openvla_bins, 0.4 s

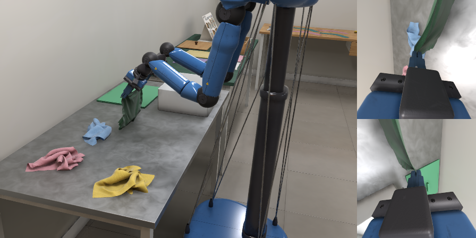R -189 -203 2066, -58 67 45, -76 -65 -2, 2. L -258 -116 1850, -58 68 45, 76 64 2, 2. Base. Camera 1612, 4 -92 -38

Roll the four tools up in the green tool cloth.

156 140 124 126 133 121 0 156 140 123 126 131 120 0 128 128 128
